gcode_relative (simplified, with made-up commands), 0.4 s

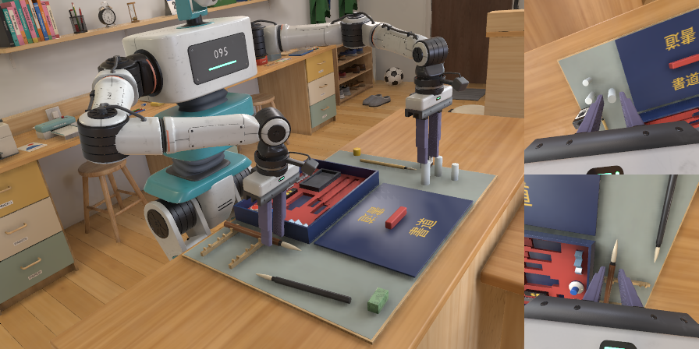R 427 -198 41, -15 0 -99, 1 -100 0, 31. L 599 230 90, 0 0 -100, -18 -98 0, 38. Base. Camera 1000 -792 554, -64 66 -41, 75 65 -14

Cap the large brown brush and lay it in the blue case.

T1 G91 G1 X0.0 Y0.3 Z-7.0
T2 G91 G1 X-5.3 Y1.1 Z-17.2 A-0.5 B-0.1 C-0.5 S38.2
